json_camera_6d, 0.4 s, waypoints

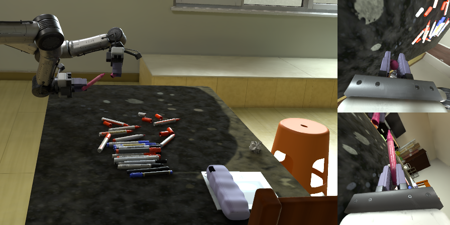R -352 -115 2015, 99 -3 16, 9 -73 -67, 15. L -228 -174 2138, 4 95 -32, 16 -32 -93, 18. Base. Camera 654, 6 -95 -32
{"right": {"position": [-0.352, -0.115, 2.015], "rotation": [-0.143, -0.679, 0.720, 0.086, -0.734, -0.674], "gripper": 0.015}, "left": {"position": [-0.228, -0.174, 2.138], "rotation": [0.986, 0.019, 0.165, 0.162, -0.323, -0.932], "gripper": 0.018}, "base": [0.000, 0.000, 0.000]}

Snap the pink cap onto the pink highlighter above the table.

{"right": {"position": [-0.351, -0.115, 2.015], "rotation": [-0.143, -0.679, 0.720, 0.086, -0.734, -0.674], "gripper": 0.000}, "left": {"position": [-0.236, -0.193, 2.124], "rotation": [0.870, 0.231, 0.437, 0.493, -0.353, -0.795], "gripper": 0.000}, "base": [0.000, 0.000, 0.000]}
